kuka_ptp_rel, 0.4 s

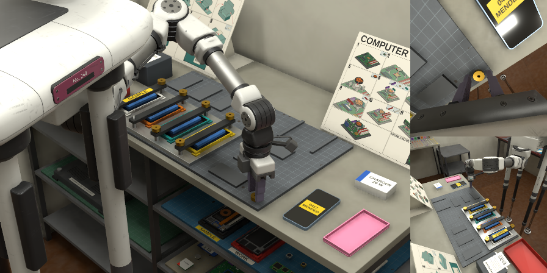R joints -5 106 106 126 86 68 -77, 465 -318 887, 0 0 -100, -66 -75 0, 35. Torso joints 671. Base. Camera -774 -891 1929, 73 42 -54, 49 -87 -2

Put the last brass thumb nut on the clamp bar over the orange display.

PTP_REL {A1 0.19, A2 -0.36, A3 0.58, A4 -0.07, A5 0.63, A6 -0.26, A7 -0.21}
